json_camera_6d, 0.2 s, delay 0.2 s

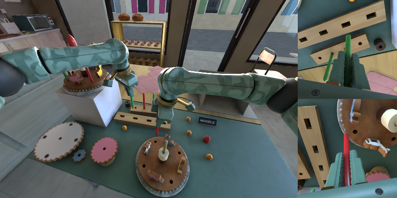R 41 100 452, -15 74 66, -4 66 -75, 11. L -91 -25 524, 11 66 74, -71 -47 53, 11. Base. Head 0 41. Camera 535, 0 -75 -66
{"right": {"position": [0.041, 0.100, 0.452], "rotation": [0.988, 0.135, 0.071, -0.037, 0.663, -0.748], "gripper": 0.011}, "left": {"position": [-0.091, -0.025, 0.524], "rotation": [-0.697, 0.580, -0.421, -0.709, -0.471, 0.525], "gripper": 0.011}, "base": [0.000, 0.000, 0.000], "head": [-0.002, 0.719]}

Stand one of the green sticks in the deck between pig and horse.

{"right": {"position": [0.035, 0.120, 0.439], "rotation": [0.987, 0.074, 0.141, 0.058, 0.658, -0.750], "gripper": 0.008}, "left": {"position": [-0.091, -0.010, 0.452], "rotation": [-0.698, 0.575, -0.427, -0.708, -0.465, 0.531], "gripper": 0.008}, "base": [0.000, 0.000, 0.000], "head": [-0.002, 0.719]}
